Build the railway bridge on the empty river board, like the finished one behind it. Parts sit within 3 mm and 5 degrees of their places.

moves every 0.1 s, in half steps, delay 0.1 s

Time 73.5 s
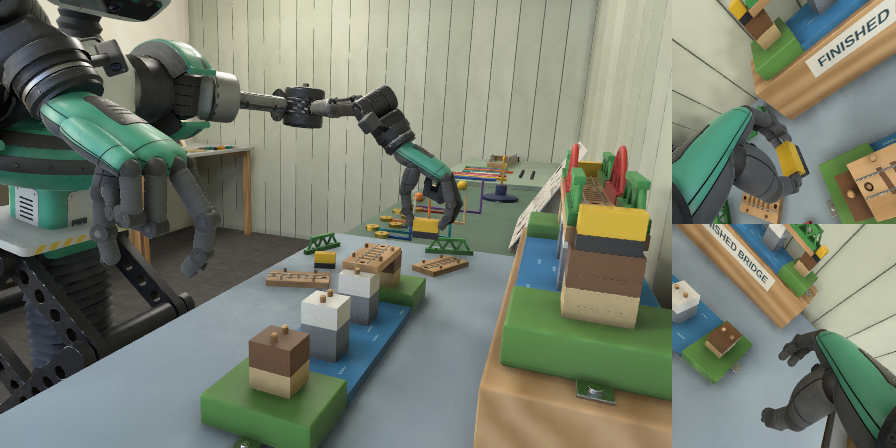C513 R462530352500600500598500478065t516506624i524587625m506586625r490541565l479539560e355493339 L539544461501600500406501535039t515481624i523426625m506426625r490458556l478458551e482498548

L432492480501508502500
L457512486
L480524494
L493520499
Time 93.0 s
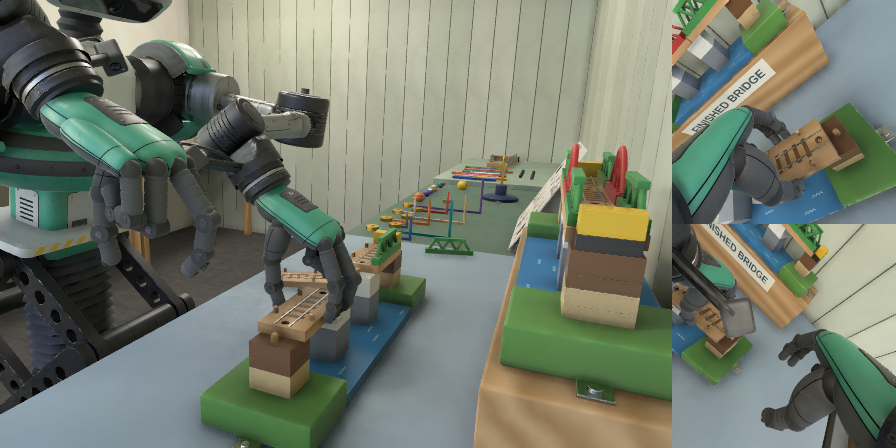C513 R462530352500600500598500478065t516506624i524587625m506586625r490541565l479539560e355494339 L493554386500600500408500539053t515488624i524419626m506419625r490457556l478458551e485504480

L500500500t501490499i500505499m500505499
Lt500497500i500502500m500502500
Lt500501500i500499500m500499500
Lt500501500i500499500
L498498501t500502500i500498500m500498500
Lt500502500i500497500m500497500
Lt500505500i500495500m500494500r500501501l500501501
L501494502t500507500i500493500m500493500r500501502
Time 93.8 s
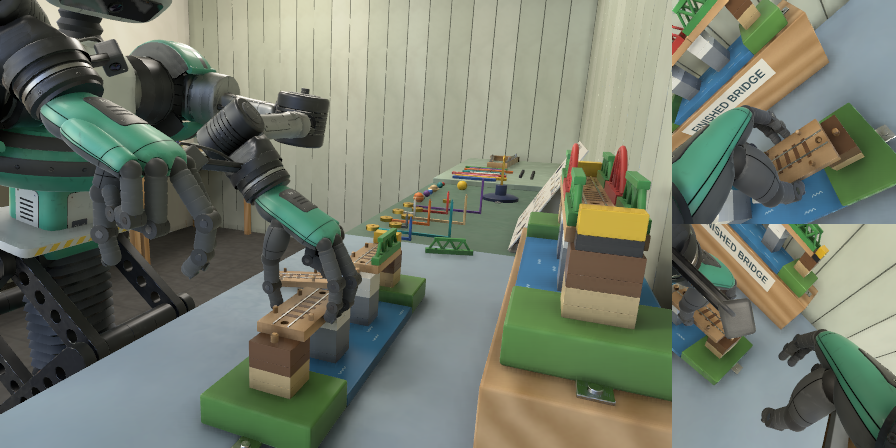C513 R462530352500600500598500478065t516506624i524587625m506586625r490541565l479539560e355494339 L492554386500600500408500539059t515490624i524417625m506417625r490457556l478458551e485504479

L502474505500498500500r500502506l501502505
L506454515500494500500t500495500i500503500m500504500r500502510l501502508
L520446539500486500500t500487500i500511500m500511500
R500500504500498500500t499503500i500497500m500497500 L535446565500476500500t500487500i500511500m500512500
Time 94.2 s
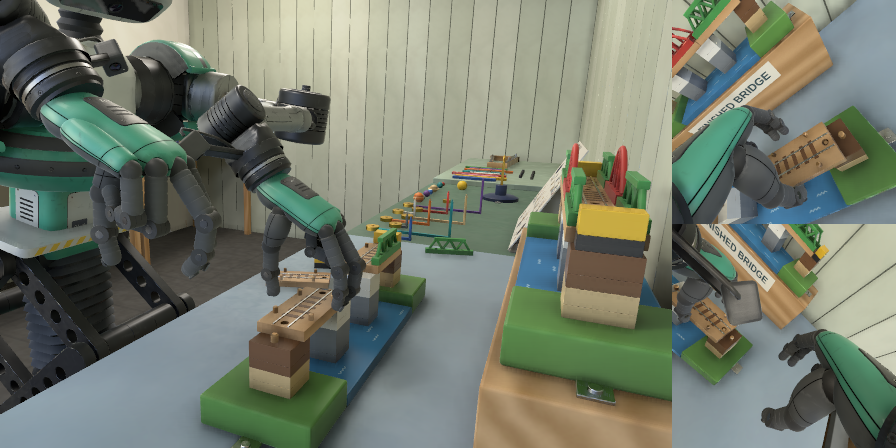C513 R462530352500600500598500478065t516506624i524587625m506586625r490541565l479539560e355494339 L493549387500600500407500538069t515495624i524411626m506411625r490459562l479461556e486502480

R506506528500490500500t499509500i500492500m500492500 L544450581500470500500t500489500i500512500m500512500r500500501e522476554
R513514555500482500500t500512500i500488500m500488500 L548454588500466500500t500490500i500512500m500512500e519476559
R520520581498474501500t500511500i500490500m500490500 L549460592501466502500t500491500i500506500m500505500e517482558
R523524597498468501500t500503500i500498500m500498500 L549468592501466502500t500498500i500505500m500505500e514488562
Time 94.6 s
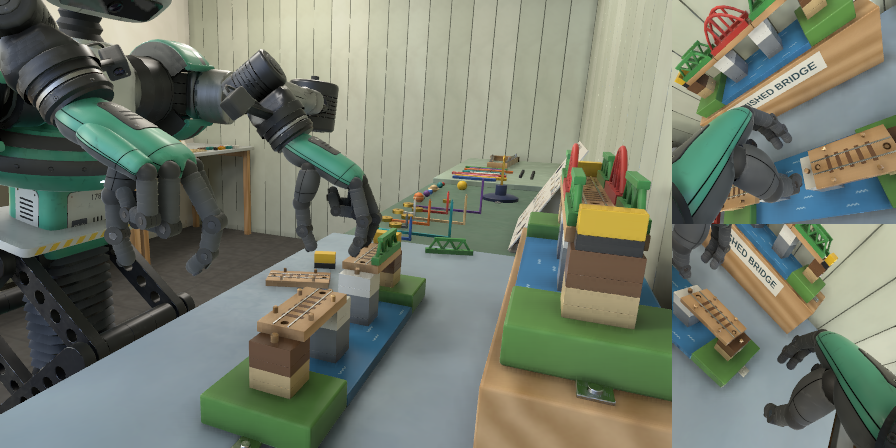C513 R463532357500600500599500485050t515514624i524579625m506579625r490541565l479539560e357495338 L501539403500600499402500518037t515480624i524427626m506428625r490460566l479461559e490498491

R526526604500464500500t500499500i500498500m500498500e558530492 L553476595500464500500t500497500e510492563
R527524606502464499500t500499500i500499500m500499500 L553482597500464500500i499503499m500502499r500500499e508496562
R525524607500464500500t500504499i499496499m500497499l500500499 L552496597501464502500t500493499i499505499m500504499r500500498l500499498e504496564
R523526606500464500500t500502500i500499500m500499500l501500500 L552504597503464501500t500499500i500501500m500501500r501500500l501500500e502484565
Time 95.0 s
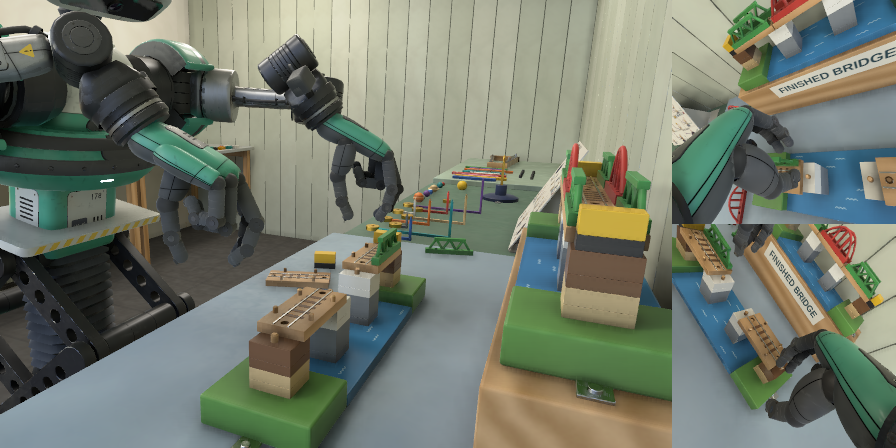C513 R468537379500600500600500510042t515517625i524574625m506574625r490541565l479539560e370502337 L512533423500600499400500492028t515475624i524432625m506432625r490460566l479461559e493496505

R524524605501464497500t500503500i500499500m500499500 L553508597502464499500r500500501l500500501e499482562
R526526604502466499500t500506500i500497500m500497500r500500499l500500499 L553512597500464500500i500498500e496496561
R526524604500466500500t500501500i500499500m500499500r500500501l499500500 L552512597500464500500i500499500m500499500e493504558
R524524605500464500500i500501500m500501500l500500501 L552516597500464500500e491508554
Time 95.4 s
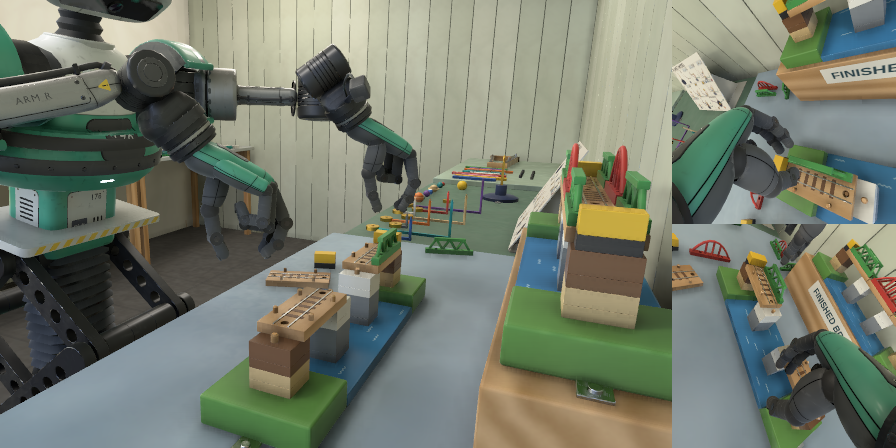C513 R473542401500600500594500535035t515521624i524572625m506572625r490541565l479539559e387510339 L523535443500600499406500467025t515473624i524433625m506433625r490460566l478461560e492494519

R524524605500464500500 L551518596500464500500e489506551
R526526604502464499500l501500500 L551522596502464499500
R526524604501464497500 L550526594502464499500
R524524605501466497500 L549530592500466500500
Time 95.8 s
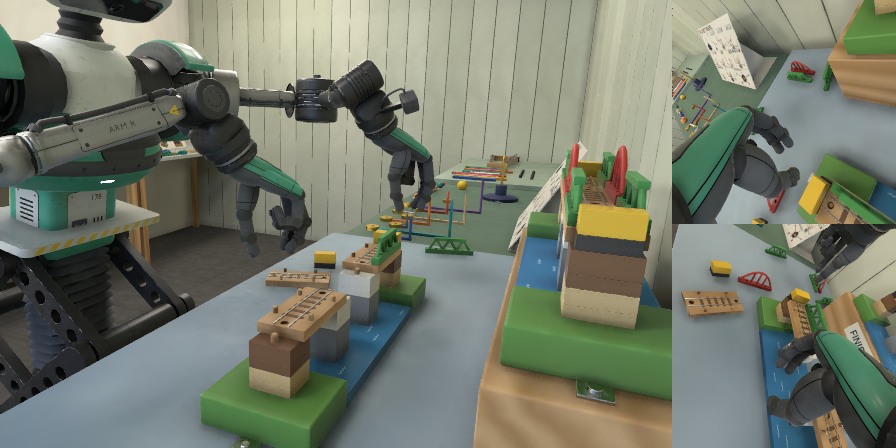C513 R479548424500600500581500559037t515521624i524572625m506573625r490541566l479539560e405518347 L534539464500600500418500443026t515474624i524433625m506433625r490460566l478461560e490496531

R524524605500466500500 L549532592500466500500
R524524605500464500500 L549536592500466500500e490506526
R524524605502464499500 L549536592502466499500e489504525
R524526605502466499500 L549536592502466499500e491506519
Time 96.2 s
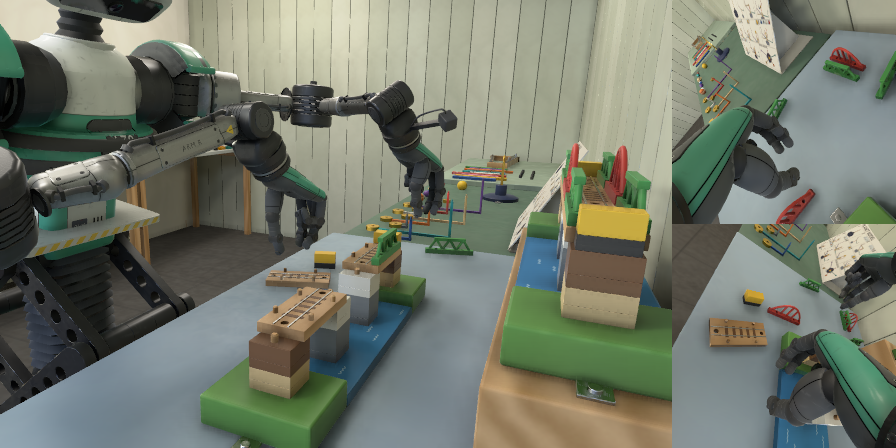C513 R484553446500600500563501578037t515521624i524573625m506573625r490541566l479539560e421522361 L545546483499600500435499424026t515474624i524433625m506433625r490460566l478461560e487498538

R524526605502466499500 L547536591500466500500
R525524602501464497500 L547536593500466500500
R525524602501464497500 L548536590501466497500
R526524604500466500500e544490601 L548536590502466499500
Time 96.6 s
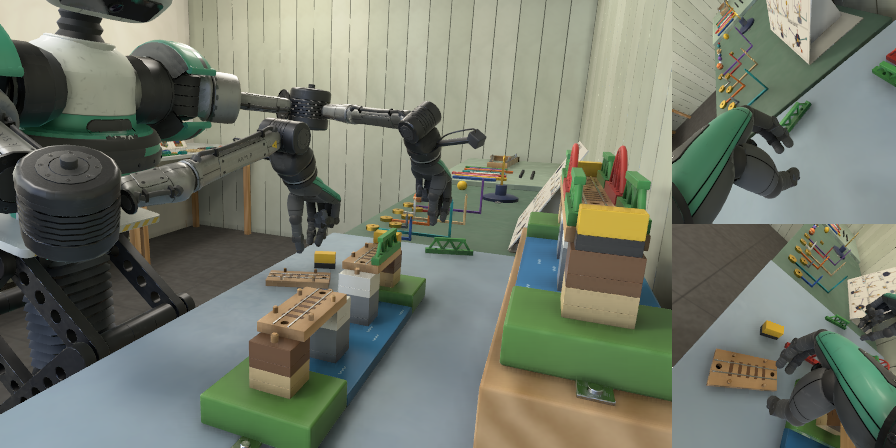C513 R490559469500600500540500592037t515521624i524573625m506573625r490541566l479539560e434524378 L555554503499600500457499410026t515474624i524433625m506433625r490460566l478461560e486500541

R524526605500466500500e544468601 L548534588500466500500
R524524599502466499500e539454599 L544532585500468500500
R519518579502474499500e527460586 L535526570501476497500
R515512554502482499500e514472566 L525518548501482497500
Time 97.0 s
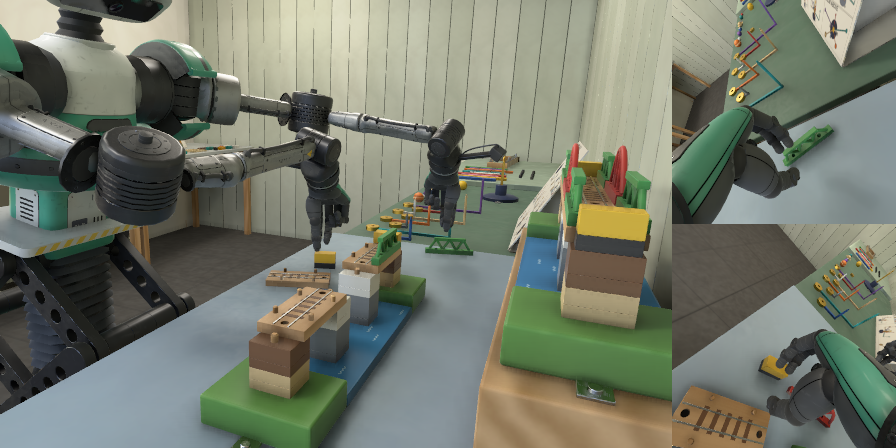C513 R495565491499600500515501599037t515521624i524573625m506573625r490541566l479539560e443518400 L565562522499600499480499402026t515474624i524433625m506433625r490460566l478461560e487503538

R508506527501490497500e505486535 L512508523
R503500507
hold
hold
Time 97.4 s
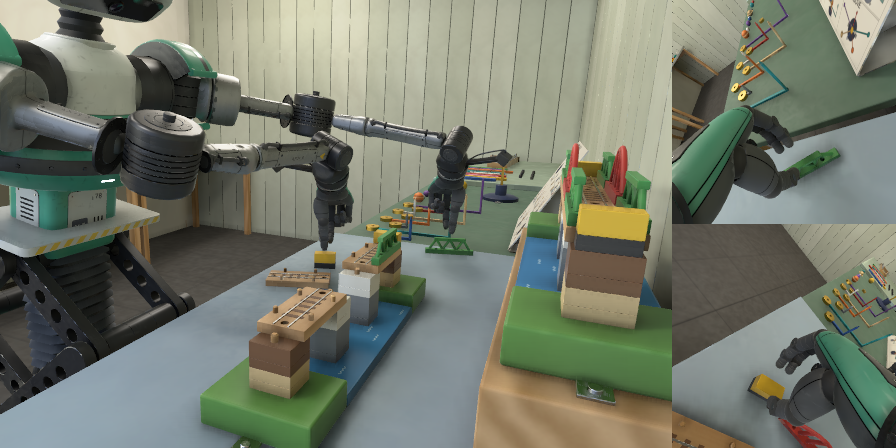C513 R497566499500600500506500600037t515521624i524573625m506573625r490541566l479539560e445514410 L569564529500600500488500401026t515474624i524433625m506433625r490460566l478461560e488503535

R501514497501502502500t500503500i500498500m500498500
R500530496t500502500i500499500m500499500
R498532496t500507499i500497500m500497500r500500498l500500499
R499526498t500504500i500496500m500496500r500499500l499500500
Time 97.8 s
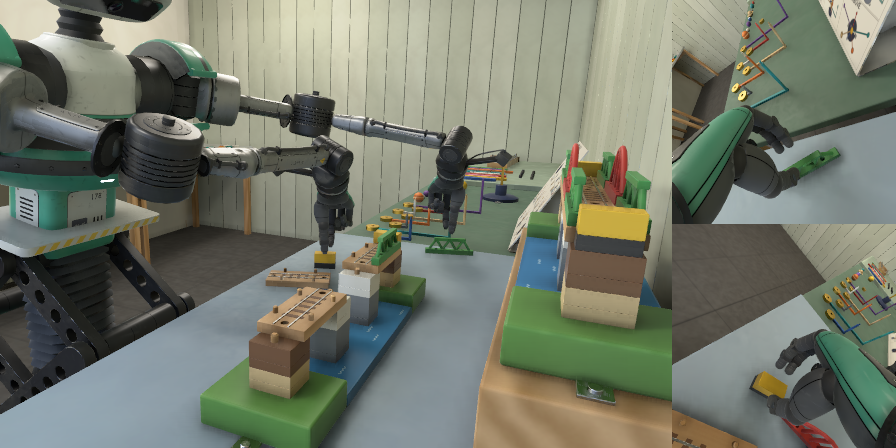C513 R497569498499600500507500600034t515523624i524571625m506572625r490541566l479539560e445516410 L569564529500600500488500401026t515474624i524433625m506433625r490460566l478461560e488503535

R500516500t500504500i500496500m500495500l500500501
Ri500496500m500495500r500500501l500500501
Rt500503500i500496500m500495500
Rt500503500i500496500m500495500
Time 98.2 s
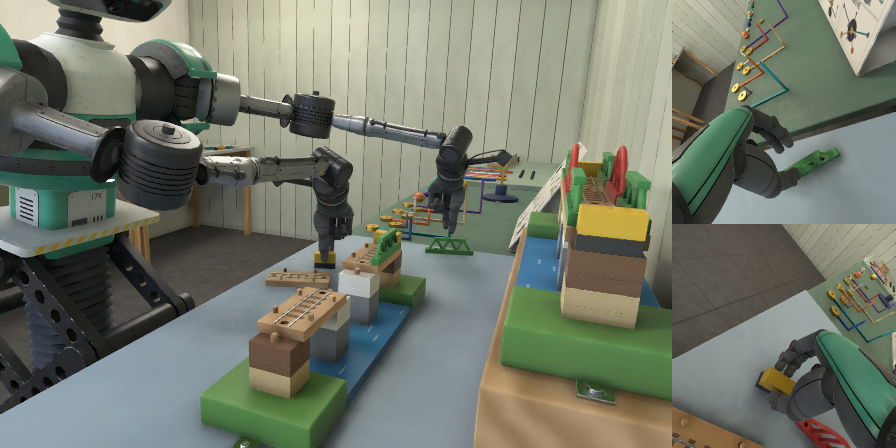C513 R497573498499600500507500600024t515527624i524567625m506566625r490540566l479539560e444517411 L569564529500600500488500401026t515474624i524433625m506433625r490460566l478461560e488503535

Rt500503500i500495500m500495500
Rt500499500i500495500m501500500
Rt500501500i500499500m500499500
Rt501507498i499499499m500497498r500500499l500500499
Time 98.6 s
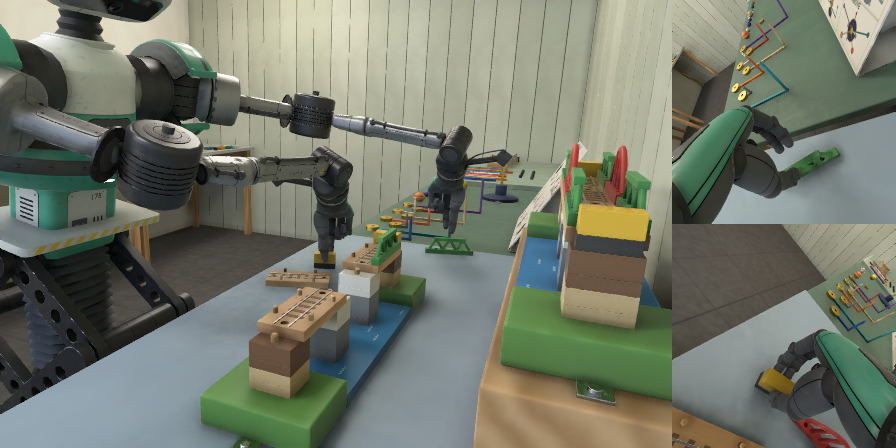C513 R497573498499600500507500600020t515528625i524562626m506562626r490540566l478539560e444517410 L569564529500600500488500401026t515474624i524433625m506433625r490460566l478461560e488503535

Rt501513497i499497499m499495498r500500497l501500497
R499498498t501514496i499495498m500494497
R500482496t501512497m500494498r500500497l501501497
R499464487t501512497i499494498r500500497l501500497
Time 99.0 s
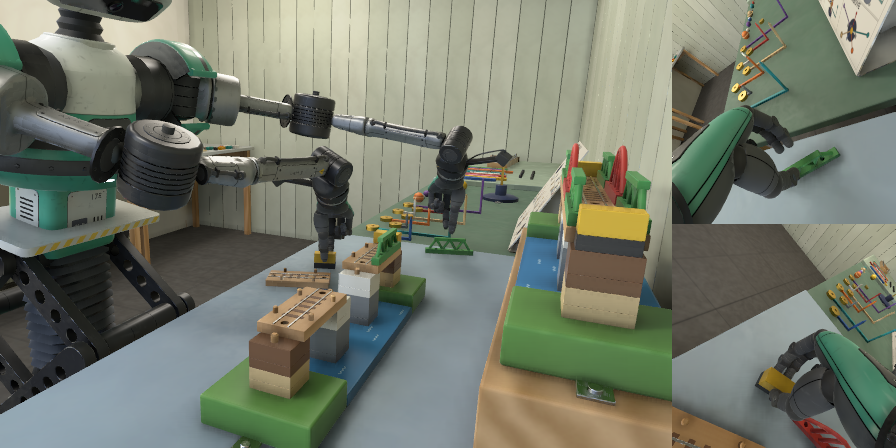C513 R497573498499600500507500600017t515530624i523563625m506562625r490540564l479539558e444517410 L569564529500600500488500401026t515474624i524433625m506433625r490460566l478461560e488503535

R495456463500502500500r500500497l500500498
R493458435500506500500r500500497l500500498e500482426
R494462411500508500500e494476407
R491466401500508500500r500500497l500501498e485476402
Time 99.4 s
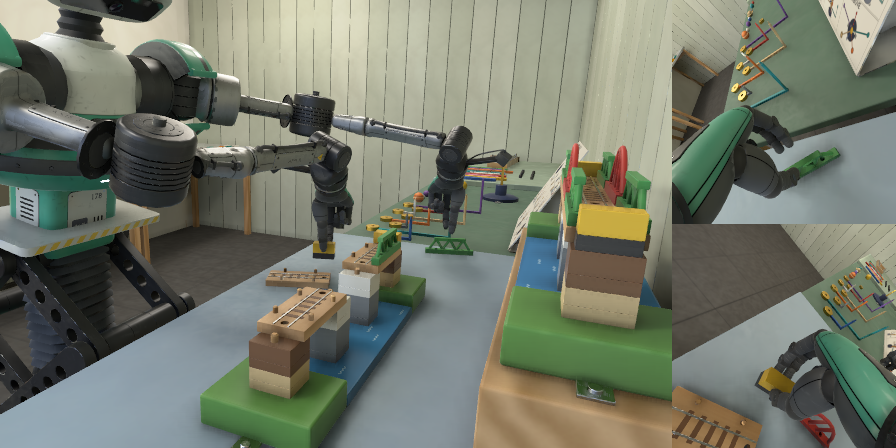C513 R496565490500600500509500600017t515530624i523563625m507562625r491540560l479539555e444515401 L569564529500600500488500401026t515474624i524433625m506433625r490460566l478461560e488503535

R490468397501506502500e478484405
R490470397499506503500e470488413
R489470396498508501500t500512497r499501499l500501498e466488417
R492468397500508500500e461486421
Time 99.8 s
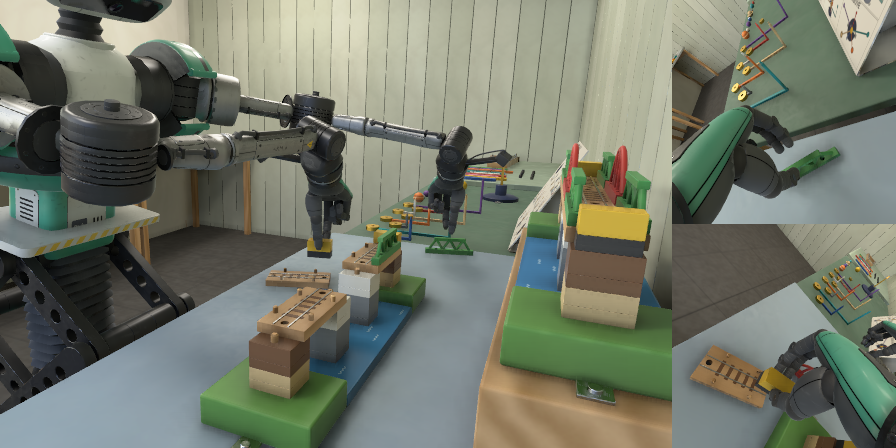C513 R494558469500600500514500599017t515530624i523563625m507562625r491540558l479540553e440511380 L569564529500600500488500401026t515474624i524433625m506433625r490460566l478461560e488504535

R489470396501508502500
R490470397499508503500r500501499l500501499
R492468397498506501500
R492468397498506501500
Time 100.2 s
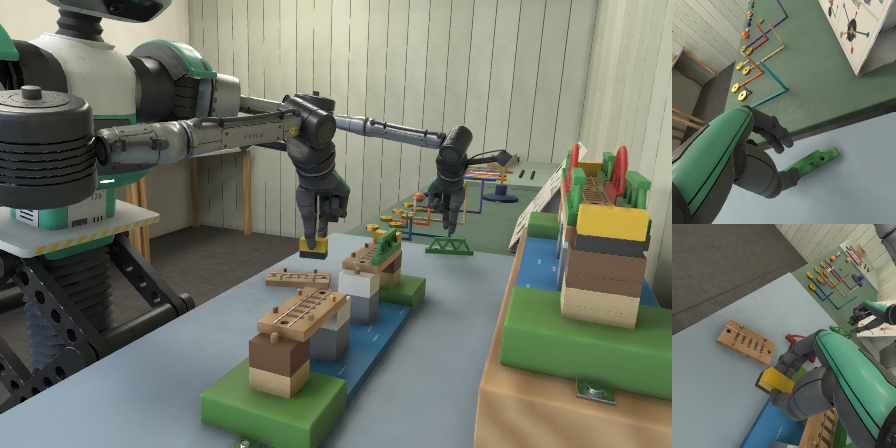C513 R492552447500600501520499598017t515530624i523563625m507562625r490541557l478541551e431508364 L569564529500600500488500401026t515474624i524433625m506433625r490460566l478461560e488503535

R490470397500508500500r500502499e448484446
R490470397500508500500e448482451
R492472397498508501500e448484457
R492476397499508503500e451488463
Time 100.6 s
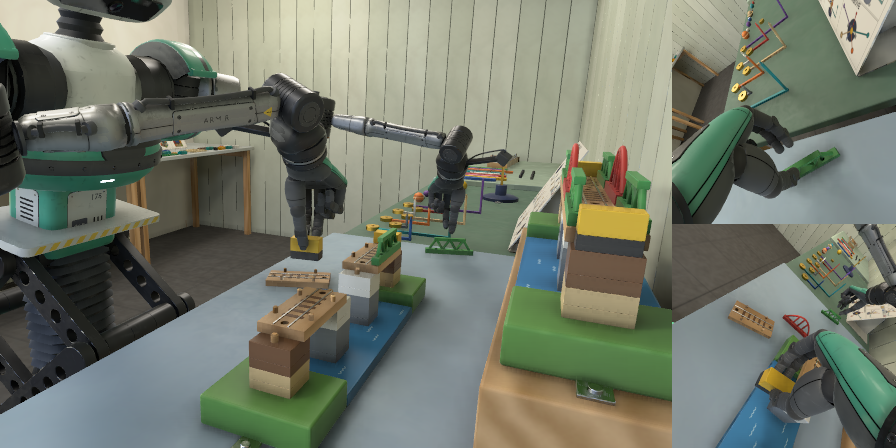C513 R490545425501600500526499597017t515530624i523563625m507562625r490543556l478542550e419505352 L569564529500600500488500401026t515474624i524433625m506433625r490460566l478461560e488503535

R491482395501508502500e451490467
R490486393500508500500
R490490393498508501500
R489494396498508501500
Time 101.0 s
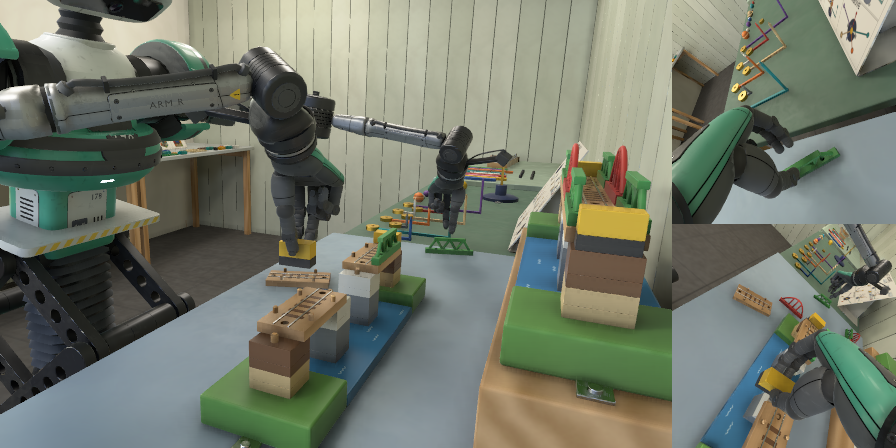C513 R489541402500600501531499595017t515530624i523563625m507562625r490543556l478542550e408503345 L569564529500600500488500401026t515474624i524433625m506433625r490460566l478461560e488503535

R491496395500508500500
R492500397500508500500e465492485
R491506410498506501500
R493510429498504501500
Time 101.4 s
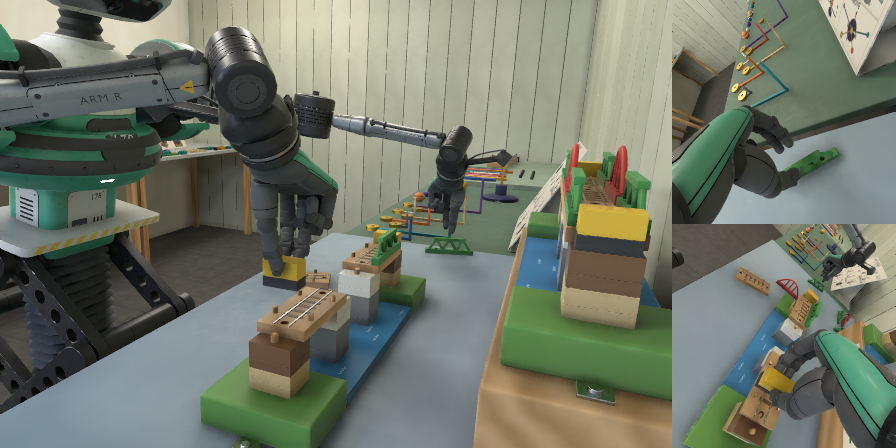C513 R487540380500600501537499593017t515530624i523563625m507562625r490543556l478542550e399503341 L569564529500600500488500401026t515474624i524433625m506433625r490460566l478461560e488503535

R496522456
R497530479500502500500
R499520494
R500506500
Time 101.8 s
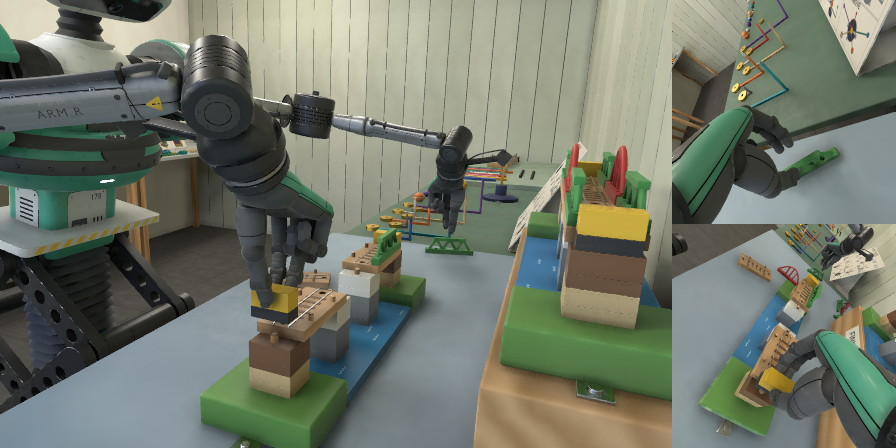C513 R485545369500600501539499592017t515530624i523563625m507562625r490543556l478542550e397504340 L569564529500600500488500401026t515474624i524433625m506433625r490460566l478461560e488503535

hold
hold
R500504500500498500500
R499510498499496498500
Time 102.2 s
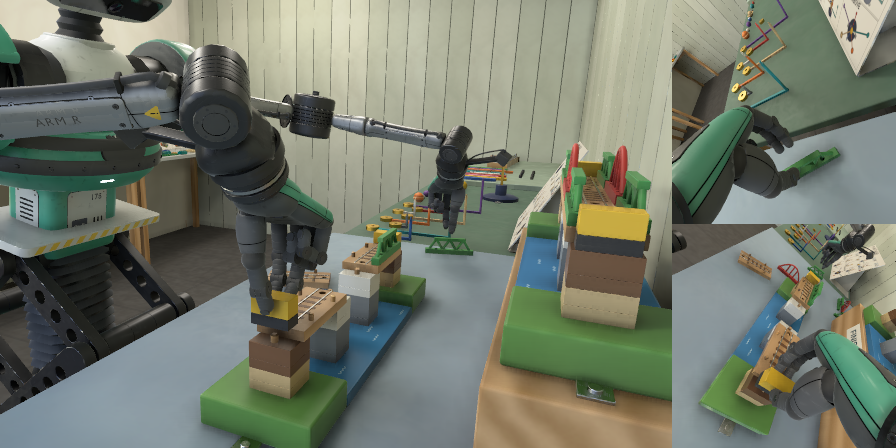C513 R486546369500600500539500592017t515530624i523563625m507562625r490543556l478542550e397504340 L569564529500600500488500401026t515474624i524433625m506433625r490460566l478461560e488503535

R499516498
R499518498500498500500
R500516500
R500514500
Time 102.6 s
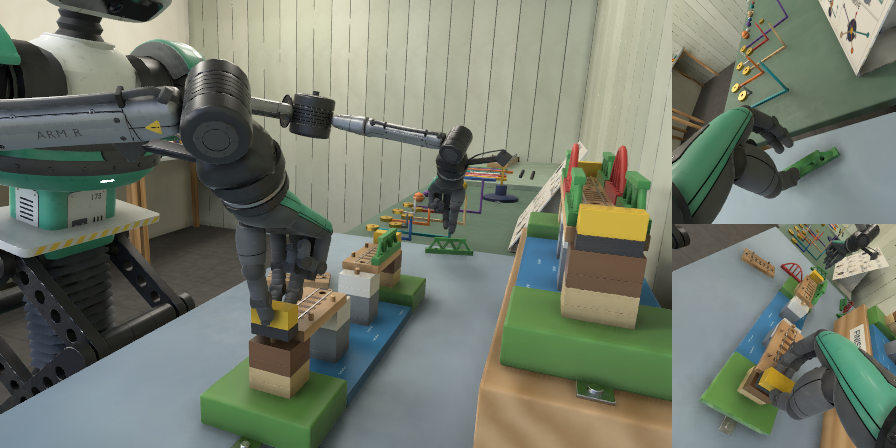C513 R486549369501600500537500593017t515530624i523563625m507562625r490543556l478542550e397505341 L569564529500600500488500401026t515474624i524433625m506433625r490460566l478461560e488503535

R500508500
hold
R498500501
hold
Rt501509497i500496499m499495498 L500502500t500497500i500502500m500502500
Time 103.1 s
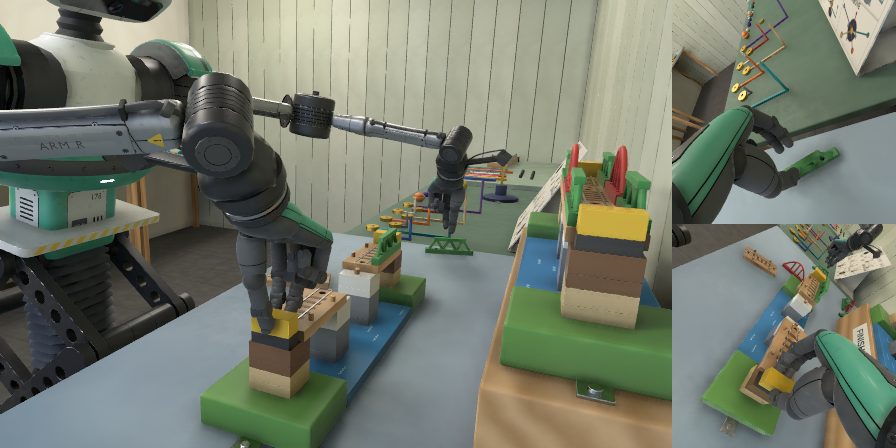C513 R486551369501600500537499593017t515530624i523563625m507562625r490543556l478542550e397506341 L569564529500600500488500401026t515474624i524433625m506433625r490460566l478461560e488503535

Rt500503499i500499499m500498499 L498514496t500495500i500504500m500505500
R500498500t500499500i500501500m500501500 L498526495i500504500
Rt500499500i500501500 L500530496t500496499i500502500m500501500r500500499l501500499
Rt500498500i500502500m500502500 L502524499t500499500i500502500m500501500r500500499l501500500
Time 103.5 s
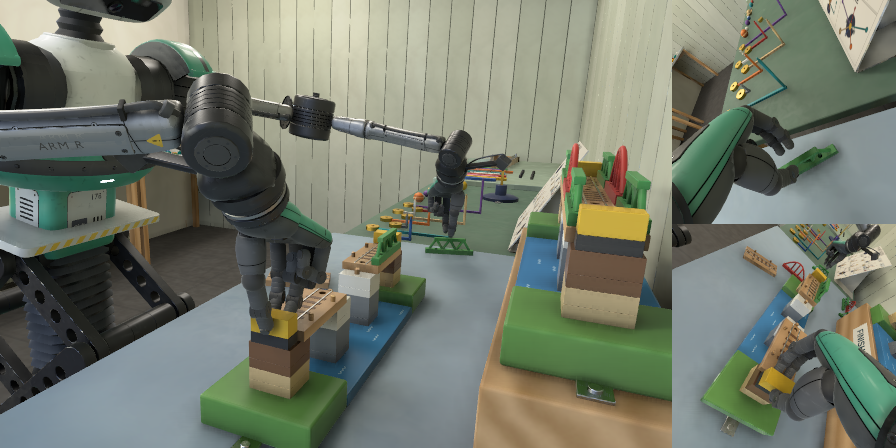C513 R485551369501600500537500593019t515529624i524563625m507563625r490543556l478542550e397506341 L569567528500600500488500401018t515470624i524436625m506437625r490460566l478461560e488505535

Rt500498500i500503500m500503500 L500514500t500496500i500505500m500505500r500501500
Rt500495500i500506500m500507500r500499501l500499501 L498506501m500505500r500500501
R499498498t500493500i500507500m500508500r500499502l501497503 Lt500496500i500505500m500505500
R499494498t500495500r500498506l500499504 Lt500496500i500505500m500505500
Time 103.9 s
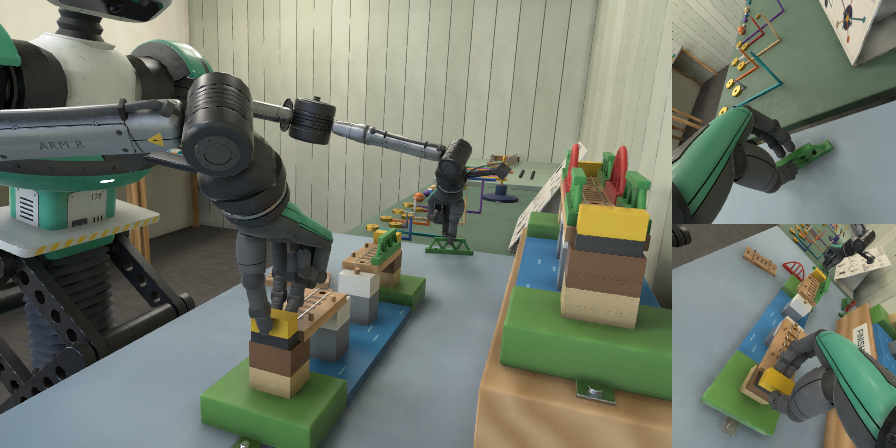C513 R486550369501600500537500593026t515526624i524567625m507567625r490543556l478542551e397506341 L569571528500600500488500401010t515466624i524441625m506441625r490460566l479461560e488506533

R497474497500504500500r500499504l501498504 Lt500496500i500505500m500505500
R494454496500508500500r500499506l501499505 Lt500499500i500501500m500501500
R486456493500520500500r500499505e471478489 Lt500493498i499502499m500502499r500500498l500500499
R480470489500532500500l500500503 Lt501488496i499504498m500504497r500500497l500500497
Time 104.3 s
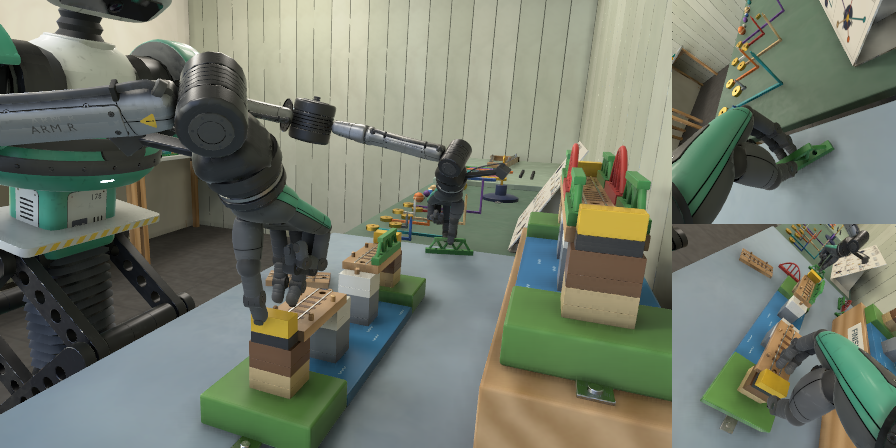C513 R485545368501600500540499592036t515521624i524572625m507573625r490541562l479539556e396504340 L569571528500600500488500401006t515465625i524444626m506444626r490460567l479461560e488506534

R478482484500538500500 Lt501486495i499506498m500505497r500500497
R477486482500540500500r500500501l500500501 L499496498r500500497l501500497
R475486483500540500500 L498480496t501487496i498508498m499507497r500500497
R476486484502538499500 L496462491498504501500i498508497m499508497r500500497l501499498
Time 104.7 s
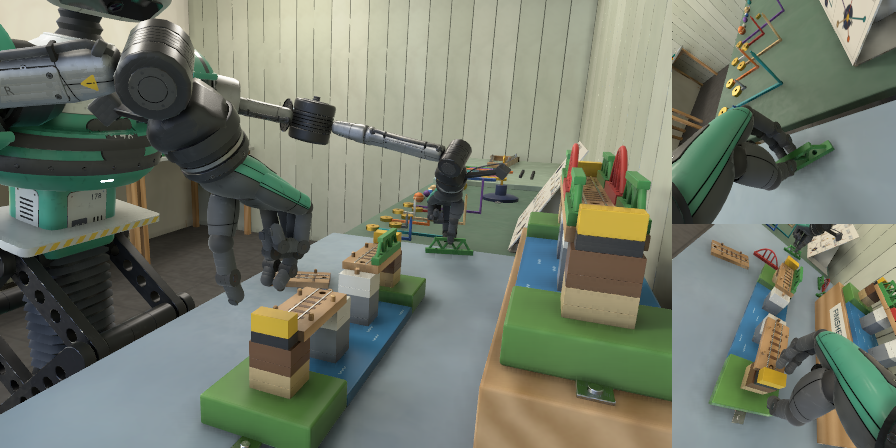C513 R481541365501600500562500578037t515521624i524572625m507573625r490540565l479539559e385501337 L569571528500600500488500401004t515463624i524443626m507443625r490460563l479461557e488506533

R476486484502538499500 L484452470498512501500r500500497l500500498
R476488484500540500500 L471450445500520500500e491476530
R476488484500540500500 L462452423500528500500m499506497r500499497l500500498
R477486482500538500500 L457456412501532502500
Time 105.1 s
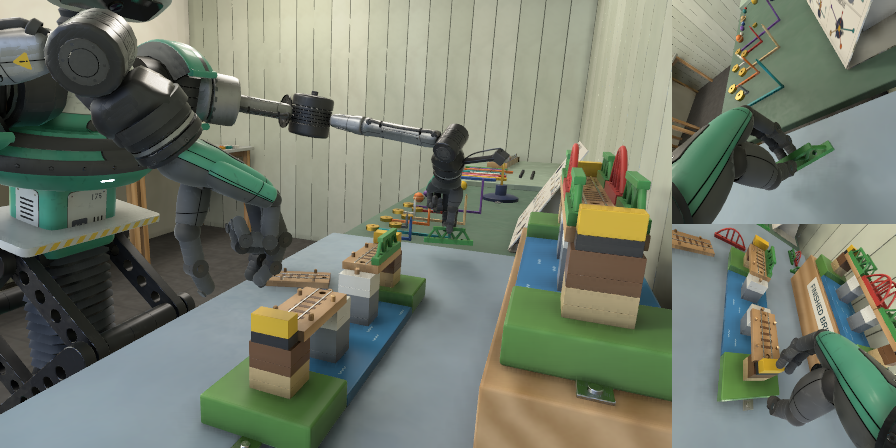C513 R476538362501600500582499557037t515521624i524572625m507573625r490540566l479539559e374498336 L566562521500600499480499402004t515464625i524445625m506444625r490460560l479461554e487502538

R477486482500538500500 L455458408501534502500
R478486484501540502500 L454458406500534500500i499506498m500506497r500499498l500499499
R478486484501540502500 L455456408498534501500e504484494
R476486484500540500500 L455456408498534501500e508482488
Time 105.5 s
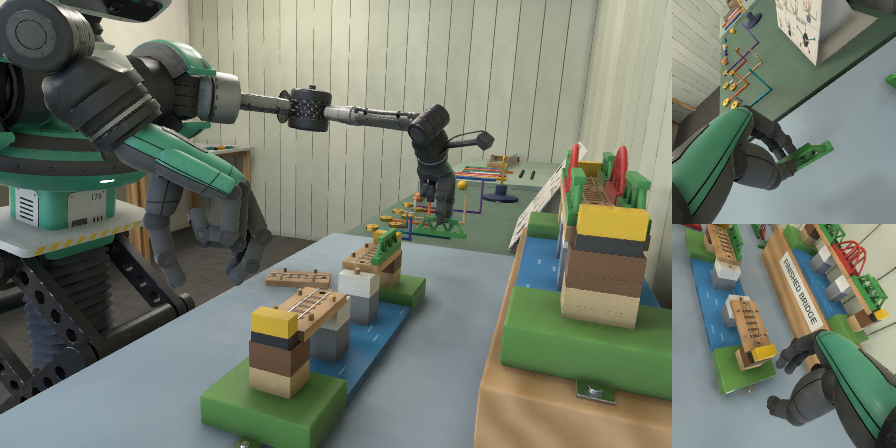C513 R471535358500600500595500531037t515521624i524572625m507573625r490540566l479539559e366496337 L556553502500600500457500410004t515464625i524445625m506444625r490459557l479460552e486500540

R476486484500538500500 L455458408501534502500r499499499l500499499e509484481
R476488484500538500500 L453460407501534502500
R478486484502538499500 L454456406500534500500
R478488484502538499500 L455458408500534500500
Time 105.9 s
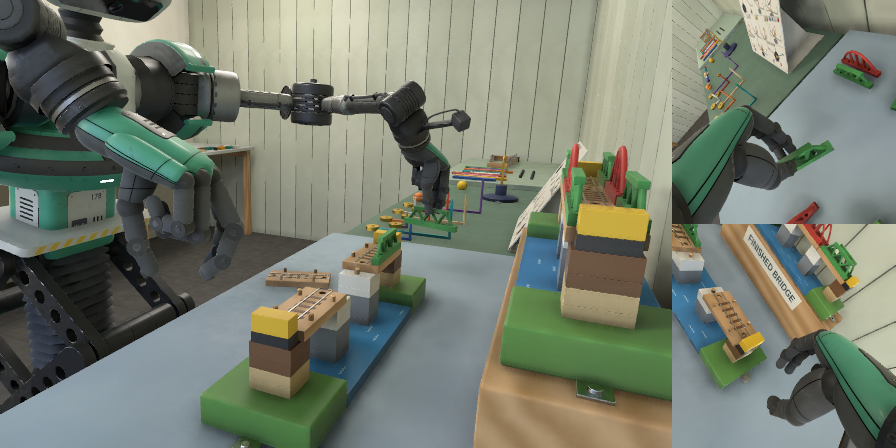C513 R466532355500600500600500503037t515521624i524572625m507573625r490540566l479539559e359493338 L547543483500600500436500424004t515464625i524444626m506444625r490458556l478459551e488497537

R483488486500532500500 L455458408498534501500
R488492492500522500500 L454462406498534501500e513482459
R494496496 L454470405500534500500e512482453
L453476403501536502500e511486449
